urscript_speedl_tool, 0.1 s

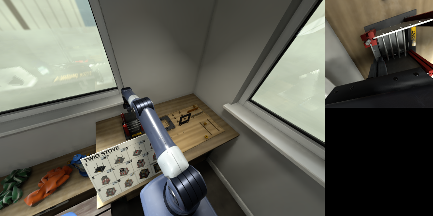R -284 691 657, -9 100 -4, 42 0 -91, 2. Base. Camera 813, 0 69 73, 100 0 0

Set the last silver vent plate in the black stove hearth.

speedl(in_tool([0.000, -0.001, 0.007, 0.00, 0.00, 0.00]), a=5)
rq_move(224)
set_base([0.000, 0.000, 0.00])
